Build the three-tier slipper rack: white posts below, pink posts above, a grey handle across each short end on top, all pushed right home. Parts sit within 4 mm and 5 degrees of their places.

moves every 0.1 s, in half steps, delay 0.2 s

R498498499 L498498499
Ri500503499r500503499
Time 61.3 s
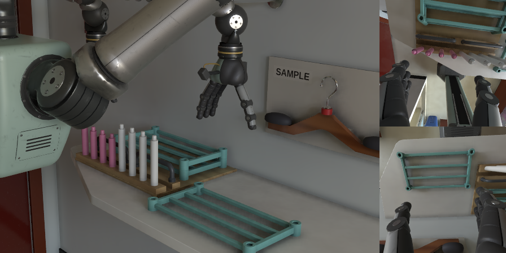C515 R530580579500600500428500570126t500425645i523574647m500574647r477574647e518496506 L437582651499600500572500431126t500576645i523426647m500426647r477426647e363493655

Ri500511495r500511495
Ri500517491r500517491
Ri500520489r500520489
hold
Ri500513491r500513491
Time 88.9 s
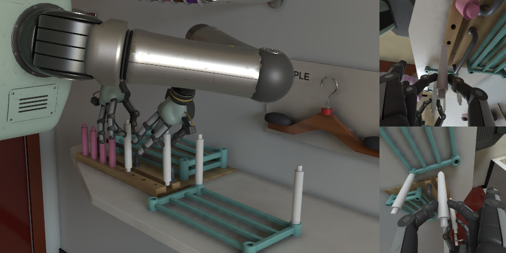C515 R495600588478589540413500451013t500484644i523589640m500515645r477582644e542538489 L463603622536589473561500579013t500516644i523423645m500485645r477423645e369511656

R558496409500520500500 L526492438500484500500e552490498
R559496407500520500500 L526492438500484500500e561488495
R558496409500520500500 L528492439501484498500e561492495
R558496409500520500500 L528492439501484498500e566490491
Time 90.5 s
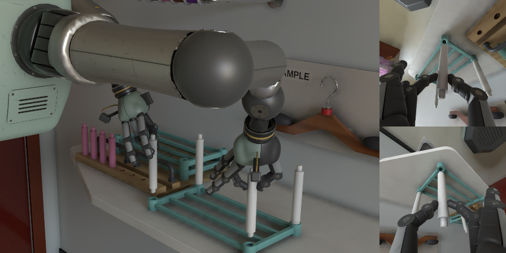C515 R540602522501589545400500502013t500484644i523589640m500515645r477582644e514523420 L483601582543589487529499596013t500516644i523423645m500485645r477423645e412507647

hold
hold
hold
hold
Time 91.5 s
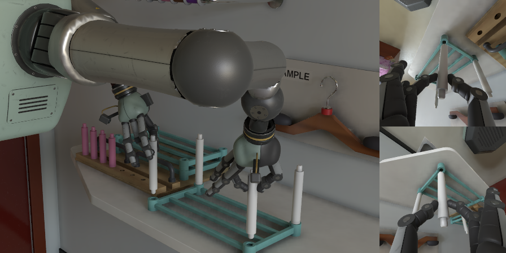C515 R540602522501589545400500502013t500484644i523589640m500515645r477582644e514523420 L483601582543589487529499596013t500516644i523423645m500485645r477423645e412507647

hold
hold
R498506499502500501500 L497506501498498499500
R501514498502500504500 L499514502497498501500
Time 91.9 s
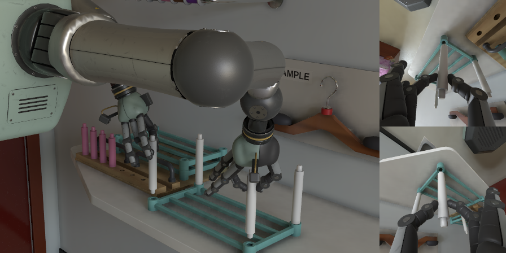C515 R540602522501589545400500502013t500484644i523589640m500515645r477582644e514523420 L482602583543589487529500596013t500516644i523423645m500485645r477423645e411507647

R501520498 L499520502
R498522499 L500522500
R497522501 L498524499
R497520501 L496522499
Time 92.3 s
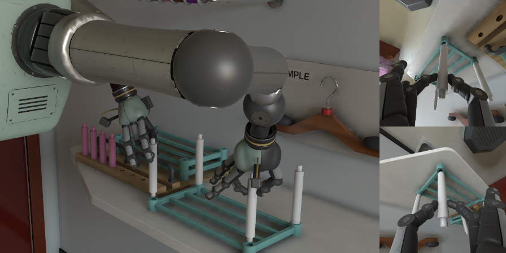C515 R540605522499589546400498502013t500484644i523589640m500515645r477582644e514523421 L483605583543589487528501596013t500516644i523423645m500485645r477423645e412511648

R496512499 L496512499
L497504501
hold
hold
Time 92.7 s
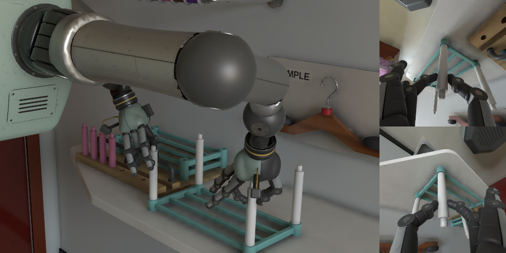C515 R540609522499589546400498502013t500484644i523589640m500515645r477582644e515523421 L483609583543589487528501596013t500516644i523423645m500485645r477423645e412513648

Lt500477489m500535481
Lt500486495m500524490
Lt500508506i500502501m500501503r500502501
Lt500539507i500503501m500471506r500503501
Lt500555502i500503501m500451503r500503501
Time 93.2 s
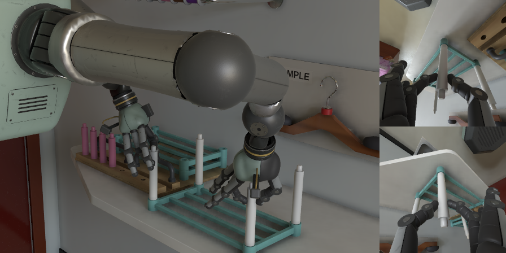C515 R540609522499589546400498502013t500484644i523589640m500515645r477582644e515523421 L483608583543589486528501596014t500516644i523423645m500484646r477423645e412513648

Lt500548498m500447499
Lt500532494
Lt500517495m500481495
hold
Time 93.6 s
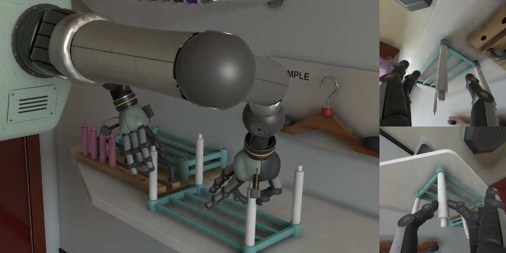C515 R540609522499589546400498502013t500484644i523589640m500515645r477582644e515523421 L483609583543589487528501596107t500563649i523426646m500439650r477426646e412513648

Rt500521490m500467482 L494492501t500506498
Rt500507497m500488495 L480462506
R497498501t500499500m500500501 L466432516500502500500t500500499i500502500m500501500r500502500e456448509
R497496501m500501500 L464434544505506503500t500496499i500506500m500505500r500506500
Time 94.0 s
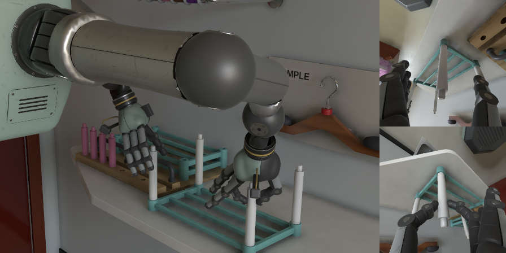C515 R540609522499589546400498502014t500484644i523589640m500515646r477582644e515523421 L481606583543589487528501596126t500575645i523426646m500427647r477426646e410511649

Rt500499500 L472454572510510507500t500492500i500509500m500508500r500509500
Rm500500499 L482480593513514509500t500490500i500510500m500510500r500510500
Rt500497500m500502500 L489502608515516510500t500490500i500510500m500511500r500510500
R497496501t500496500m500503500 L492518610517516511500t500491500i500511500m500511500r500511500e470496506
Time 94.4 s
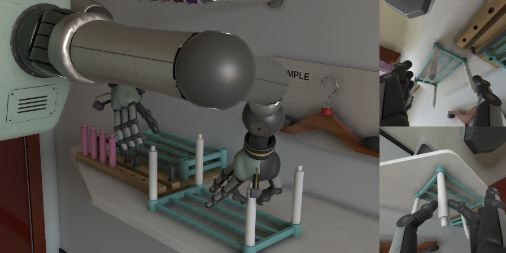C515 R540609522499589546400498502018t500482644i523589640m500518646r477582644e515523421 L476596594540591489534497594119t500570645i523433647m500433647r477433647e400503651

R498490496t500496500m500503500 L492524610518516512500t500493500i500511500m500511500r500511500e481496504
R497462479i500504497m500503500r500507496 L491526609518518512500t500494500i500511500m500510500r500511500e489500502
R499434461503500499500i500509494r500512493 L490526606517518511500t500494500i500504500m500504500r500504500e493504503
R514426442506494499500t500495500m500505500r500515490e447480460 L489526608517516511500t500493499i500504500m500504500r500504500e498506503
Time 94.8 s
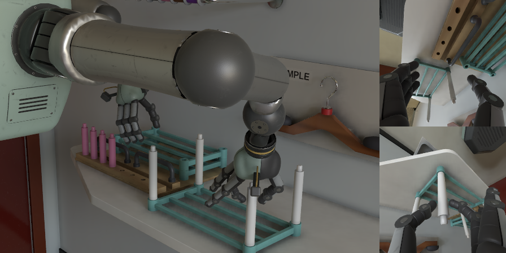C515 R540606520499589546400498503025t500478644i523590640m500521646r477583644e513522419 L474601621530595496548489587094t500559646i523447647m500447647r477447647e391503653

R530438429510488499500t500492500i500506496m500508500r500513490e448486463 L489526605518516509500t500496500i500501500m500499500r500501500e506504499
R541456426514484500500t500489501i500507494m500511501r500510492 L491528604518516509500t500495500i500506500m500505500r500506500
R544470429514482500500t500487501i500506495m500512501r500507494 L493526605518516509500t500502500i500501500m500501500r500501500
R539480444513486499500t500487500m500512500 L493524598517516511500t500498500
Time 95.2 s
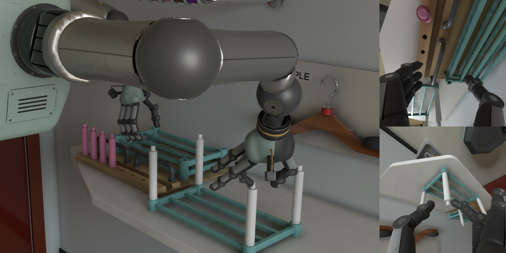C515 R546592506496585552400499495038t500472644i523598633m500528646r477598633e501518411 L472607644522597505559483579086t500554646i523451647m500450647r477451647e391503653

R527484458508490498500t500487500m500512500 L493522587515514510500t500496500i500501500m500501500r500501500e515522503
R513490477504494498500 L493518569513510506500t500484499i500507500m500507500r500507500e509524504
L492514552509508504500t500497500i500499500m500500499r500499500
L495504526r500498500
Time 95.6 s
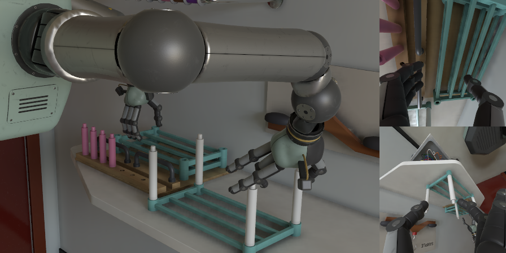C515 R553589497492582557401500486065t500458645i523602630m500541647r477602630e498516409 L471612664516598513568480570080t500550646i523453647m500453647r477453647e393507654

L497500508t500505500m500496500
L497498501502500501500
hold
hold
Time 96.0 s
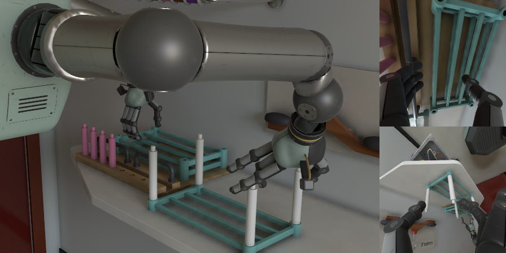C515 R553589497492582557401500487069t500456645i523602629m500543647r477602629e498516409 L470613667515598514570479568081t500550646i523451647m500451647r477452647e394508654

R497498501 L507518512488500511500
L517534521479502522500e579534482
L521546519480502520500e583550480
L514550512486500515500t500498500i500501500m500501500r500501500e564554482
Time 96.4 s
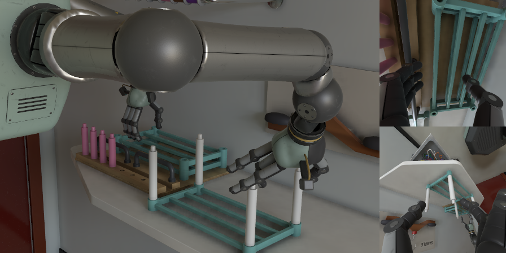C515 R553589497492582557401500487069t500456645i523602629m500543647r477602629e498516409 L472616669507600507572490569081t500550645i523451647m500451647r477452647e402511652

L503550507493500507500t500494500i500505500m500505500r500505500e538542489
L496544502t500491500i500508500m500508500r500508500
L493526500t500489500i500511500m500511500r500511500
Li500510500m500511500r500510500
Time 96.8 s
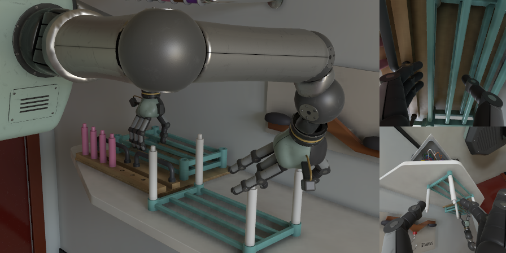C515 R553589497492582557401500487069t500456645i523602629m500543647r477602629e498516409 L474627671500600500572500569074t500546645i523455647m500454647r477455647e411520649

Lt500506500i500505500m500505500r500505500
Lt500501500i500500499m500500499r500501500
Lt500487498i500505499m500505499r500505499
Lt500472494i500512498m500512498r500512498
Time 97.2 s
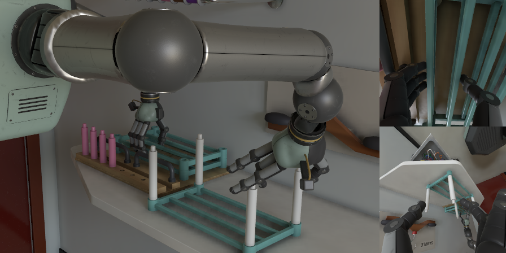C515 R553589497492582557401500487069t500456645i523602629m500543647r477602629e498516409 L474628671500600500572500569066t500545646i523461647m500462647r477462647e411521649

Lt500465490i500517497m500517497r500517496
Lt500468491i500518497m500517497r500518497
L497494498t500468491i500520497m500519497r500520496
L493476496503500495500t500469492i500519497r500519497
L488454492508500491500t500471492i500518497m500518497r500518497
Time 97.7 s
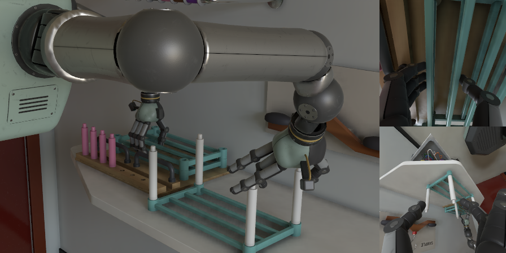C515 R553589497492582557401500487069t500456645i523602629m500543647r477602629e498516409 L474629671500600500572500569061t500540645i523462646m500462646r477462646e411521649

L474440481515500484500t500471493
L461438468520500477500t500472493i500517497m500517497
L455436459521500475500r500517497
L454434453519500479500
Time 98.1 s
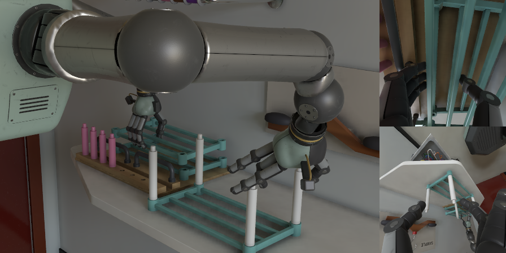C515 R553589497492582557401500487069t500456645i523602629m500543647r477602629e498516409 L472621669506600506572492569061t500541645i523462646m500462646r477462646e402515652

L456432443510500488500
L460428433e457460496
L478436421
L500450409496500502500
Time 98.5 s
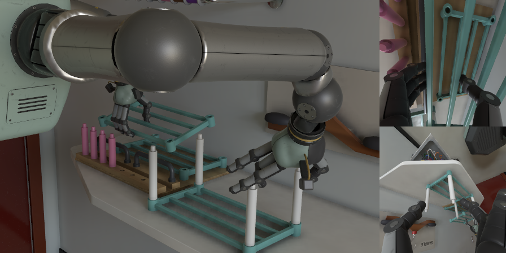C515 R553589497492582557401500487069t500456645i523602629m500543647r477602629e498516409 L462605657521596519569472566061t500541645i523462646m500462646r477462646e380505655

L528468403494500506500
L548480405493500507500
L555488405493500507500e601478470
L557486406494500506500e598478464
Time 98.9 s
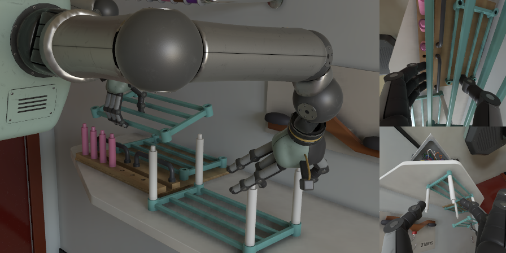C515 R553589497492582557401500487069t500456645i523602629m500543647r477602629e499516409 L463596641519597518570474567061t500541645i523462646m500462646r477462646e386500653

L554484406494500506500e594484459
L553484405494502506500e592490455
L554484406493502503500e587480444
L554486406493500503500e583474435
